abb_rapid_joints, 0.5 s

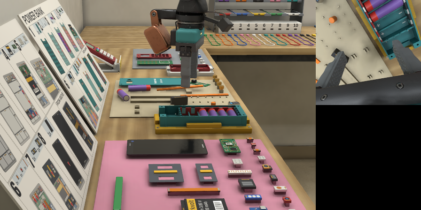R joints 21 12 89 0 79 -17, 737 -254 923, 0 0 -100, 6 100 0, 78. Camera 605 818 1208, 18 -93 -31, -98 -19 1
MoveAbsJ [20.7,12.5,88.5,0.3,78.8,-17.1], vmax, fine, tool0;
g_MoveTo 78.1;

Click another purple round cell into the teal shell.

MoveAbsJ [25.3,26.4,69.7,0.1,83.9,17.2], vmax, fine, tool0;
